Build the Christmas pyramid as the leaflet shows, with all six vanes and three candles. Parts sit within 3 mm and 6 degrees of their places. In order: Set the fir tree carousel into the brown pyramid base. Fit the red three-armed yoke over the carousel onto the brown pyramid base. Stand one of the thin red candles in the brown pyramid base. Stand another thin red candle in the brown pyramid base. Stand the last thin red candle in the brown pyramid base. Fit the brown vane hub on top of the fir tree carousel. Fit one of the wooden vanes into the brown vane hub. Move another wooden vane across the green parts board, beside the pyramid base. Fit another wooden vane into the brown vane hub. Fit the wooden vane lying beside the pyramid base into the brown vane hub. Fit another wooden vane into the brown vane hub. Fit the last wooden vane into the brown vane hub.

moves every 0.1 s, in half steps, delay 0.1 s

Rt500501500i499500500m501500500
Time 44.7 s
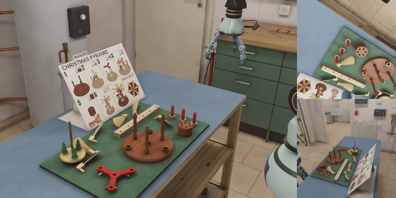C527 R578604557500600500448500414142t500418647i571541647m429541647e623519485

R500500500500514500500t500512500i490494500m510494500
R500500500500534500500
R500500500500544500500t500510499i491495499m509495499
R500500500500544500500t500507499i491495499m509495499
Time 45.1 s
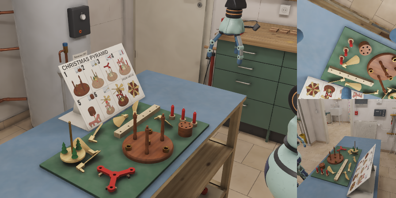C527 R578604557500600500435500424125t500429647i561535647m439535647e623519485

R500500500500532500500t500506500i490495500m510495500
Rt500505500i490494500m510494500
Rt500506500i489494500m511494500
R500500500500500500500t500507500i490494500m510494500
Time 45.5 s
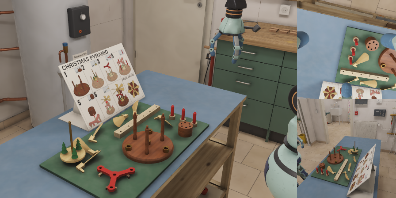C527 R578604557500600500422500437104t500437647i550529647m450529647e623519485

Rt500508500i490494500m510494500
Rt500508500i490494500m510494500
Rt500509500i490494500m510494500
Rt500509500i490494500m510494500 B501502500
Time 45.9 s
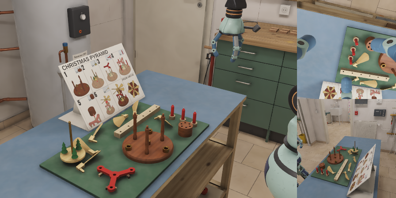C527 R578604557500600500422500437078t500446646i538522647m462522647e623519485

Rt500511500i490494500m510494500 B504507498
Rt500512500i490494500m510494500 B507514497
Rt500512500i490494500m510494500 B511521495
Rt500512500i495497500m505497500 B514527494
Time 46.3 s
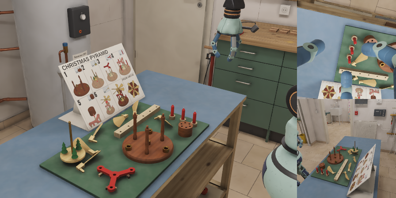C527 R575604555500600500422500438051t500460647i526515647m474515647e620519483

Rt500512500i496498500m504498500 B515531493
Rt500502500i496498499m504498499 B516532493
Rt500510496i484491493m516491493 B516532493
Rt500504499i496498499m504498499 B516530494
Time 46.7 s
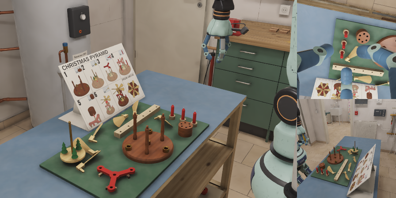C527 R563604548500600500420500440035t500470647i520512646m480512646e608519476

Rt500513496i488493494m512493494 B513525494
Rt500499502i508504503m492504503 B510519495
Rt500498502 B506513497
B503506499
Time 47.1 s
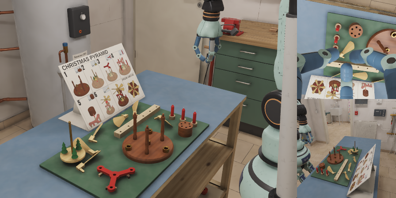C527 R554604543500600500419500441020t500478645i514508644m486508644e597519469

hold
Ri502501501m498501501
hold
hold
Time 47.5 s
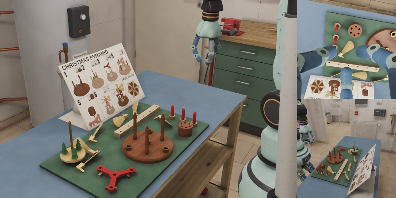C527 R554604543500600500419500441032t500476646i521512646m479512646e595519468

hold
B500502500
B501508500
B502516500
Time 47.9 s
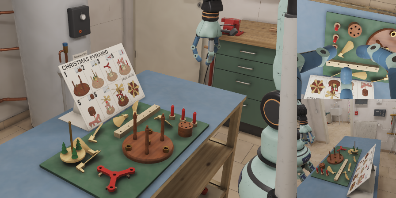C527 R554604542500600500419500441033t500476646i521512647m479512647e595519468

B502522500
B502524500
B502519500
B501510500
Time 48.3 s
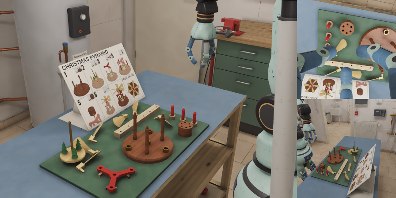C527 R548604535500600500419500441033t500476646i521512647m479512647e590519462

hold
hold
hold
hold
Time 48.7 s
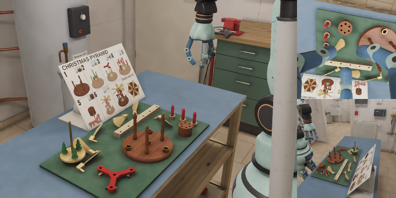C527 R547604534500600500419500441033t500476646i521512647m479512647e588519460

hold
hold
R473500491500494500500
R442500477500488500500
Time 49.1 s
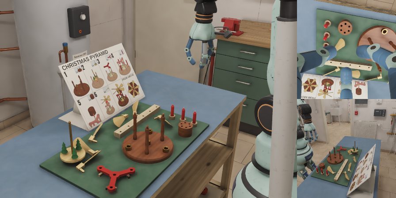C527 R547604534500600500420500441033t500476646i521512647m479512647e589519460

R412502467498484499500
R395504460498482499500
R385508456500482500500
R384510455499482502500
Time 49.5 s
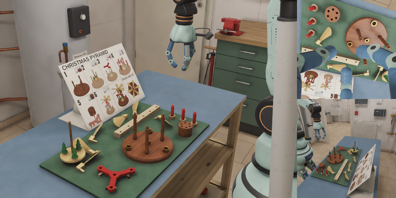C527 R527605526501600499427501431033t500476646i521512647m479512647e586520464

R382514455498482501500
R384516455498482501500
R384520455499484502500
R385522456499484502500
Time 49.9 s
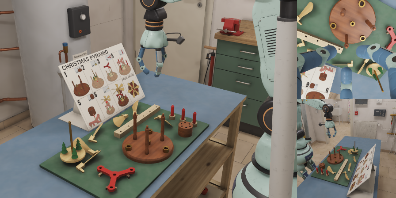C527 R501608516502600499437501422033t500476646i521512647m479512647e574523471

R383524457499484502500
R385528458499484502500
R387532456499484502500
R385534456499484504500
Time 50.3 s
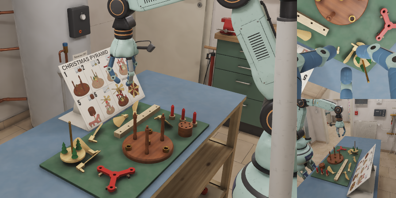C527 R476614507502600499447501415033t500476646i521512647m479512647e557530475

R387538458499484504500
R389542459499484502500
R391548459501484502500
R397552461501484504500
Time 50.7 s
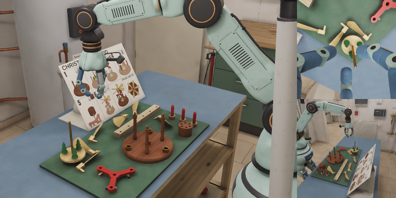C527 R452623497502600499458500409033t500476646i521512647m479512647e537544476

R410552466499484504500
R426552475499486502500
R452550485
R479544494501496502500
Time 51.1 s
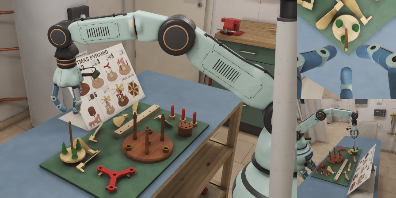C527 R434634490501600500468500405033t500476646i521512647m479512647e520562474

R494524498
R500506500499500502500
hold
hold
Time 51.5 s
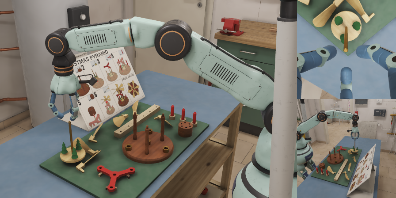C527 R433639490500600500469500405033t500476646i521512647m479512647e518566473

R499522502
R499542502
R498546501
R498536499
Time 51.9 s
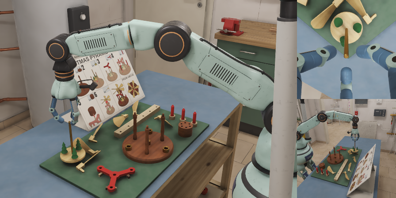C527 R433644490500600500469500405033t500476646i521512647m479512647e517567474

R500520500
hold
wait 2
Rt500505500i495498500m505498500
hold
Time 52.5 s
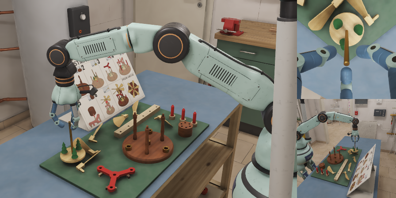C527 R432648490500600500469500405033t500476646i521512647m479512647e517568474

Rt500505500i495498500m505498500
Rt500505500i495497500m505497500
Rt500505500i496497500m504497500
Rt500505500i495497500m505497500
